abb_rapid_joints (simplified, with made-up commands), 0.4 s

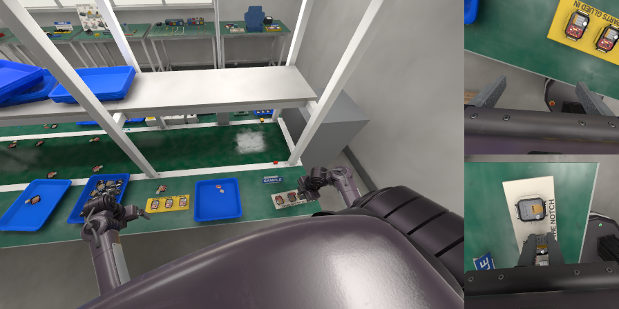R joints -20 26 30 85 -72 -56 145, 277 -465 52, 0 0 -100, -99 17 0, 16. L joints -3 -1 18 95 -10 -92 -8, 420 321 107, 0 0 -100, 0 -100 0, 110. Torso joints 874. Base. Camera 122 -27 826, 55 -21 -81, -35 -94 0
T_ROB_R: MoveAbsJ [-20.2,25.6,29.7,84.9,-71.7,-56.3,144.8], v10, fine, tool0;
T_ROB_R: g_MoveTo 15.8;
T_ROB_L: MoveAbsJ [-3.2,-1.3,17.9,95.3,-10.3,-91.9,-7.6], v10, fine, tool0;
T_ROB_L: g_MoveTo 110.0;
Set_torso [874.4];
Set_base [0.0,0.0,0.0];

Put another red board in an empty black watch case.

T_ROB_R: MoveAbsJ [-20.0,25.6,29.5,84.9,-71.7,-56.5,144.9], v10, fine, tool0;
T_ROB_R: g_MoveTo 13.0;
Set_base [0.1,0.1,0.0];
